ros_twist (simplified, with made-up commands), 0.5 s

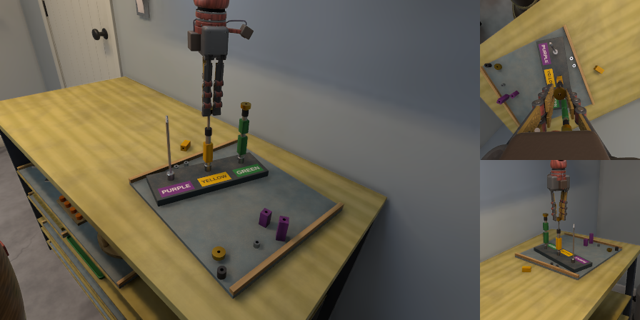R 642 -163 224, 0 0 -100, 61 79 0, 26. Base. Camera 107 -547 496, 74 40 -54, 51 -85 8

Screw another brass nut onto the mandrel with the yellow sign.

twist: {linear: {x: 0.000, y: -0.001, z: 0.000}, angular: {x: 0.00, y: 0.00, z: -2.08}}
gripper: {position: 0.022}
cmd_vel: {linear: {x: 0.000, y: 0.000}, angular: {z: 0.000}}
